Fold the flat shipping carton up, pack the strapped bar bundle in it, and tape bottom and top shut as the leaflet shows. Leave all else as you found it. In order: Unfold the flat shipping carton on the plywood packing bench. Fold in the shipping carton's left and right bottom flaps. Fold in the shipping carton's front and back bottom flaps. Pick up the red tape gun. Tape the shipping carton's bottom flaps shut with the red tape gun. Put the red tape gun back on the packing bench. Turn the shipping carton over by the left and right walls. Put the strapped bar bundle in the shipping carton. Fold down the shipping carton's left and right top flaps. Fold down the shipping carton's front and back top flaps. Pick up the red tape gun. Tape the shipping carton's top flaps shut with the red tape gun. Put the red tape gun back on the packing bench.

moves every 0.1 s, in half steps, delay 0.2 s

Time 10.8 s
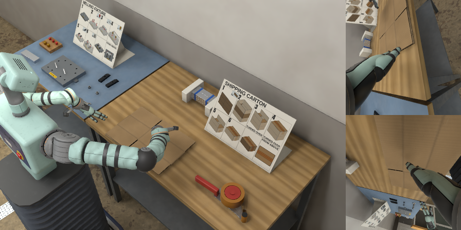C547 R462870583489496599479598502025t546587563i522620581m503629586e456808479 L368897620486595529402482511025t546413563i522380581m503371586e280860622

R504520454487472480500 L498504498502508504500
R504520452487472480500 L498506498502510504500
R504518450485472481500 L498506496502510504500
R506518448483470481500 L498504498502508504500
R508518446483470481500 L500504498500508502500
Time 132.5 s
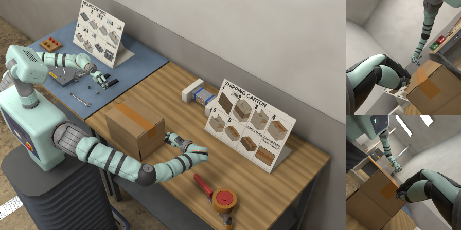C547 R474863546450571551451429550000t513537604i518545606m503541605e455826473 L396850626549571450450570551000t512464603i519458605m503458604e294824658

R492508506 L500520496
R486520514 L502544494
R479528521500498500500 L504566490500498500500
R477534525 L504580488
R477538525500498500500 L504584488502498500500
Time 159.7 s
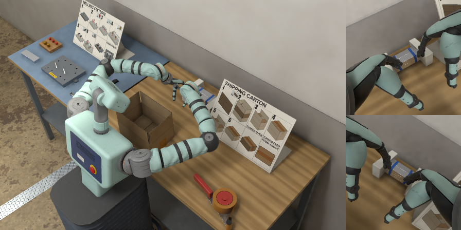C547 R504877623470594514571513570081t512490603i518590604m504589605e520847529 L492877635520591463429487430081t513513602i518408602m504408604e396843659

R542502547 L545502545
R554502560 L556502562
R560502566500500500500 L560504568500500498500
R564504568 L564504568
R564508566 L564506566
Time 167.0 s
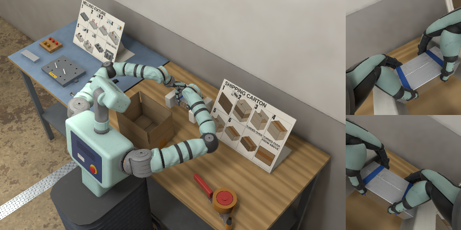C547 R506884624470594514571512569060t513504606i518576606m503577606e520851529 L494885636521590463429487431058t513495605i517425605m503424605e396848659

R485492475 L481494477
R494492492 L492494494
R498492498
hold
L496490500
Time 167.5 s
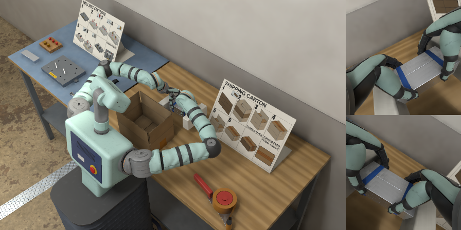C547 R499885615469594513571513570059t513505606i518576606m504577606e522849523 L487885627520590462429487431058t513495605i517425605m503424605e394846660

R496482496e498492500 L496482498e500488496
R496470496e494478498 L496472498t501465493i500523497m501514498e498478492
R496458496e490464496 L496460498e496470490
R496450494e488456496 L494452498502498498500e496462488
R496444496502498498500e486452498 L494444498e496458486
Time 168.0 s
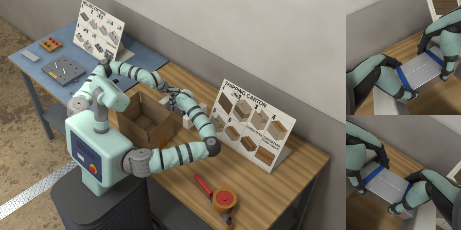C547 R499882615469594513571514569059t513505606i518576606m504577606e521847522 L487883627520590462429487431058t513495605i517425605m503424605e393843659

R498440498e486450498 L496440500e496456486
R500448498500500500500e486456500 L498450500e496462486
R498454498e486458500 L498456500e496464486
R500450498e486456498 L498450502e496458486
R498448498e488456498 L498448500e496458486
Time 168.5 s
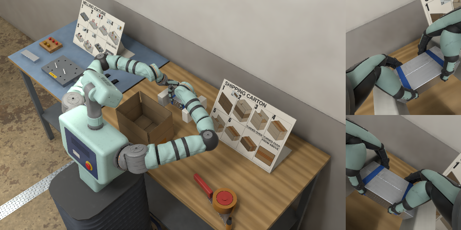C547 R499869614470594513571512570059t513504606i518576606m504577606e518833521 L487870626520591463429487430058t513496605i518425605m504424605e392831656

R498450498i499476497e488456500 L496452500e498460488
R498454498e490462500 L496456500e498464490
R498460498e490468500 L498460500e498470490
R500456498e490462500 L498456500e498466490
R500454498e490460500 L498454500e498464490
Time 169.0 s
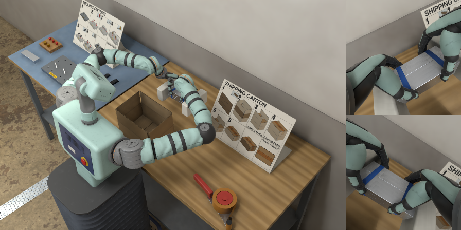C547 R499858615470594513571512570059t513504606i518575606m504577606e515821520 L487858627520591463429487430058t513496605i518425605m504424605e390820653

R498454498e490464502 L496456500e498466490
R496452498e490460502 L496452500e498462490
R498454498e490460502 L496454500500500500500e500464490
R498454496e492462502 L496456500e500464490
R500454498500498502500e492462502 L498456500e500464492
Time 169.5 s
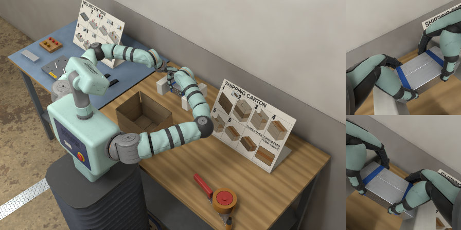C547 R499847615470594513571513570059t513504606i518575606m504577605e512810519 L487848627520591463429487430058t513496605i518425605m504424605e389809650

R500458498e492464504 L498460500e500468492
R498460498e492466502 L498462500e500470492
R498466498500500500500e494468502 L496466500e500472494
R498478496e496482504 L496478500e502486496
hold
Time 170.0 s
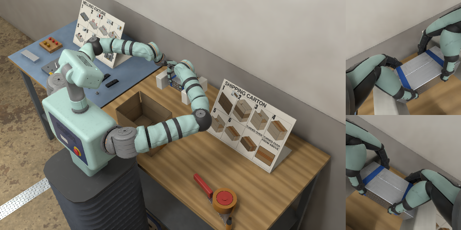C547 R499837615469594513570513570059t513504606i518575606m504577605e510799519 L487838627520591462429487430058t513496604i518425605m504424605e389799648

hold
hold
R498488498
hold
B499501500
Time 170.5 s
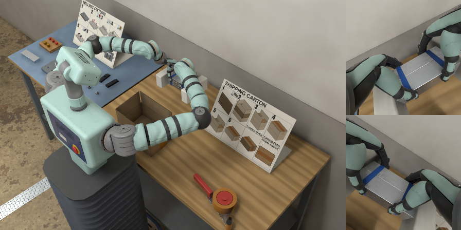C547 R499836615469594513571514569059t513504606i518575606m504577605e510797519 L487837627520590462429486431058t513496604i518425605m504424605e389798647

B494507500
B486517500
L486488502500500498500 B478527501
B471536501
B465542501
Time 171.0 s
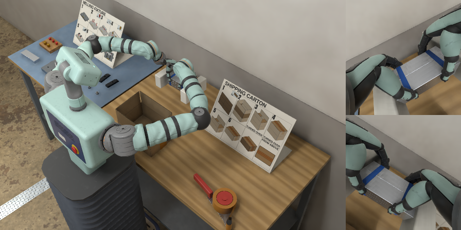C547 R497837615468594513571514569059t513504606i518575606m504577605e505797519 L485837627519591463429486430058t513496605i518425605m504424605e384798648

B463545501
B464545502
B467541501
B472533501
B480524501
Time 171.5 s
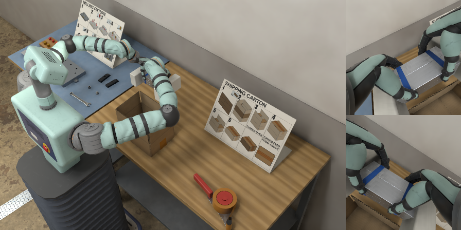C547 R463835619470594513570513570059t513504606i518575606m504577605e477797523 L452836631521590462430487430058t513496604i518425605m504424605e355798651

B489513500
hold
hold
hold
hold
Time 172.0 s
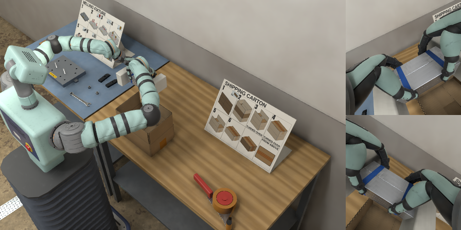C547 R450836621470594513570513570059t513504606i518575606m504577605e462797524 L438836633520590462430487430058t513496604i518425605m504424605e341798652

hold
hold
hold
hold
hold
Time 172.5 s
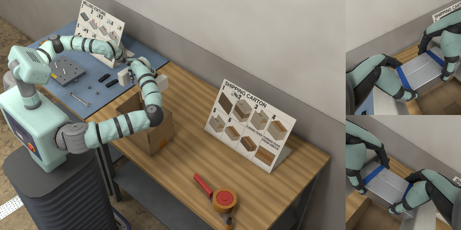C547 R451836620469594513570513570059t513504606i518575606m504577605e462797524 L439836632520590462430486430058t513496604i518425605m504424605e341798652

R501494480500500500500 L501498482
R499494462 L497498462
R498494444 L494498444500502498500
R496500430 L494502432
R497508424 L494510426
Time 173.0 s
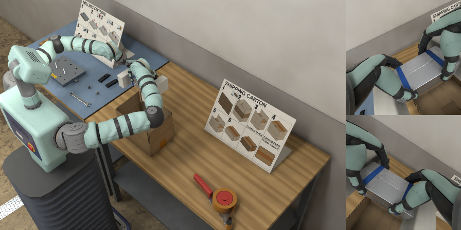C547 R451836617470594513571513569059t513504606i518575606m504577605e463797521 L439837629520590462430486430058t513496604i518425605m504424605e342798652

R498514428500500502500 L496516428
R500522432 L498522432
R500524436 L498526438500502500500
R498518452 L496520452
R495510470 L495512470
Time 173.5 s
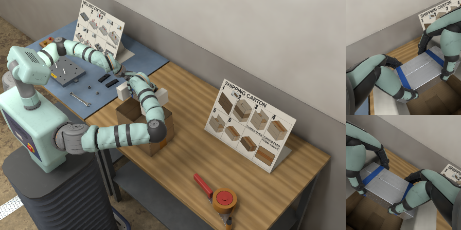C547 R451841598469594514571513569059t513504606i518575606m504577605e466798503 L439842610520590462429487431058t513496604i518425605m504424605e348799648

R494500486 L492502486
R494494496500500500500
hold
L496494500
R498494498 L496496500
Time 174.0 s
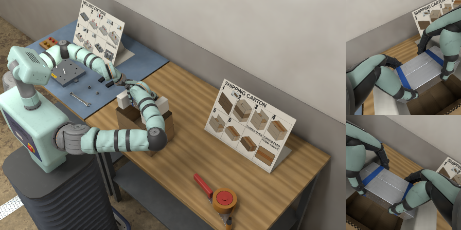C547 R451846591469594514571513569059t512504606i518575606m504576605e466799496 L439847603520590462429487431058t513496605i518425605m504424605e351801646

R496510500 L494512502
R492528504 L492530506
R492536504 L492538506
R494538502 L492542504
R496548500 L494552500
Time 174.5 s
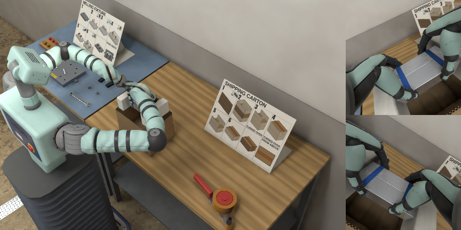C547 R451850591469594514571513569059t512504606i518575606m504576605e466802497 L439851603520590462429487431058t513496604i518425605m504424605e351804646

R496560498 L494562498
R496572496498500502500 L496572498500500502500
R496580498 L496578500498500502500
R496582500498498502500 L496582502498500502500
R496580498498498502500 L494582502498500502500e501548482
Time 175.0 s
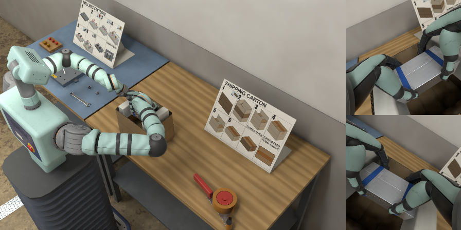C547 R450867592469594513571514569059t512504606i518575606m504576605e465812498 L438868604519590462429486431058t513496604i518425605m504424605e350816645

R494570498498500502500 L494574500498500502500e501542482
R496558498498500502500 L494560500e501536484
R496544498 L494546500e500530486
R496532498502500498500 L496534500e500524488
R494522498 L496524500502500496500e498518490
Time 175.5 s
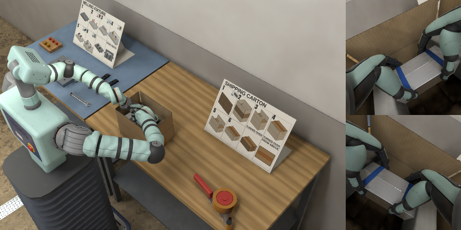C547 R450889592466594511571518568059t512504606i518575606m504576605e462825500 L438890604517590460429482431058t513496604i518425605m504424605e350828640

R494514498502498498500 L494516500
R496508498502498498500 L494508500502500496500
R496508500t501519500i499483499m501491499 L494510500t502473497i499517499m500510499
Rt500507500i500494500m500497500 Lt500491500i500506500m500504500
R496500502t501500500i500501500m500501500 Lt500501500i500499500m500499500
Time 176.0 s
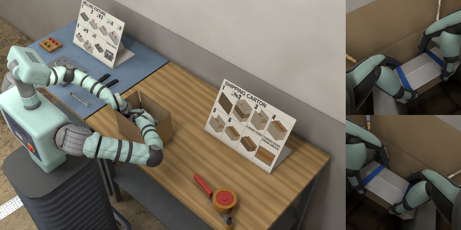C547 R450897592468594512571515569060t512504606i518575606m504576605e460830500 L439897603519590461429485431058t513496604i518425605m504424605e350833638

Rt500499500i500501500m500501500 Lt500501500
Rt500499500i500501500m500502500 Lt501501500i500498500m500498500
Rt500498500i500502500m500502500 Lt501501500i500498500m500498500
Rt501495499i500507500m500507500 Lt501506500i500495500m500494500
Rt501491498m500507500 Lt501510499i500490500m500490500
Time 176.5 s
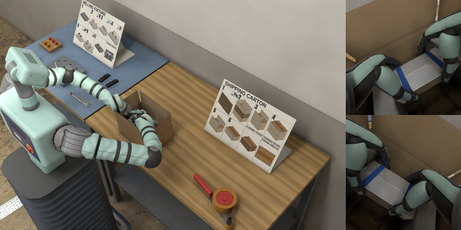C547 R450898591468594513571515569065t511501606i517578605m504579605e460831500 L438898603520590461429486431064t512499604i517423605m504422605e350834637

Rt501491498i500505500m500506500 L496504506t500512498m500489499
Rt501494499i500503500 Lt500507499i500494499m500494500
Rt500499500
hold
hold
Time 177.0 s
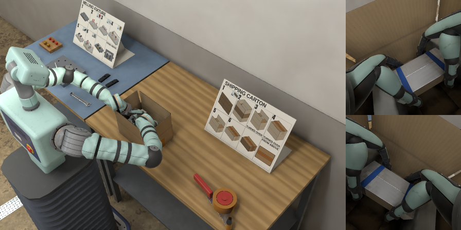C547 R450898591468594512571515569081t512491604i518585605m503586605e460831500 L439898603519590461429486431081t513510603i518413605m504411605e350834637

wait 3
R500498506
R500498510
hold
hold
R498496502t500499500i500501500m500501500 L494500504500500502500i500498499
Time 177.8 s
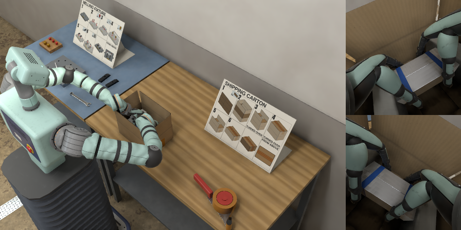C547 R450898592468594512571515569081t512492604i518586605m503586605e460831501 L439898603519590461429485431081t513511603i518413605m504411605e350834637

R496480498502504506500t500497499i500503499m500503500 L494484502502504508500t500503499i500495498m500497499
R494460496504506510500 L494464500504506512500
R494440496502504508500 L496438498502504508500
R496426496t500503501i500497501m500497500 L496426496500502504500t500501499
R500414498504500498500t500508501i500495501m500495500 L500424502504500498500t500507496i500492495m500494496e505454516
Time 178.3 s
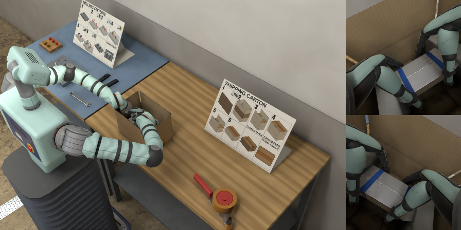C547 R450894592464592514572517568081t512490603i518588605m503589605e461829499 L438895603514591462428483433081t513512603i517412604m504409605e351830638

R506406500508500490500 L508428510510500490500t501511493i500487492m500489493e504458514
R510402498512500488500i500496500m500495500 L516440515512500486500t501512493i500487492m500489493
R514402490512498488500t500502500m500499500 L517450519510500488500t499507495i500489493m500492495
R531408479508498490500t501511501i500492501m500496500e505440464 L510464512508500492500t499503497i501492493
R543420467506498492500t500503500i500496500m500496500e500440454 L502468504506502494500t499498501i501503500m500502501
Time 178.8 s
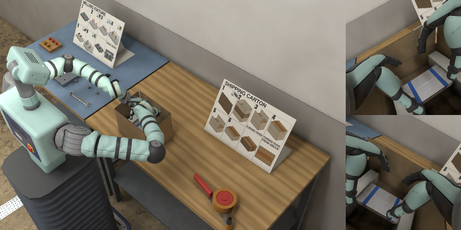C547 R452871592469593520573510568074t512497604i518583605m503584605e464817495 L440876605518593468427490432081t514522597i517402600m503399599e352819642

R541446465502486492500t500507500i500492500m500491500e495454456 L496460498506514496500t500495503m500503502
R535472469498472492500t500509500i500491500m500488500e495464468 L490448496508528498500t500497503i500505503
R531484473496466494500t500510500i500490500m500488500e495478474 L486448494508534498500t500497502
R529486477496466494500t500510500i500489500m500488500e495486478 L484452493508534498500t500498502
R529486479496466492500t500509500i500490500m500488500e496486486 L484458493508534498500t500498500i500503501m500501501
